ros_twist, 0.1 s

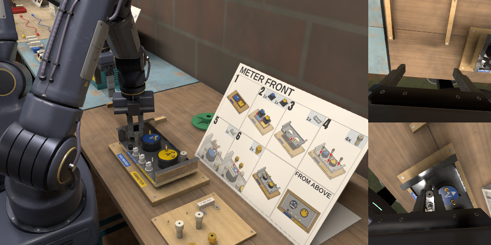R 349 38 78, 0 0 -100, 91 -42 0, 16. L 335 238 151, 0 0 -100, 1 -100 0, 110. Base. Camera 15 -777 595, 45 74 -49, 85 -52 0

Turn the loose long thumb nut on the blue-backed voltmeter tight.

right_twist: {linear: {x: 0.000, y: 0.000, z: 0.000}, angular: {x: 0.04, y: -0.01, z: -2.04}}
right_gripper: {position: 0.000}
left_twist: {linear: {x: 0.000, y: 0.000, z: 0.000}, angular: {x: 0.00, y: 0.00, z: 0.00}}
left_gripper: {position: 0.110}
cmd_vel: {linear: {x: 0.000, y: 0.000}, angular: {z: 0.00}}
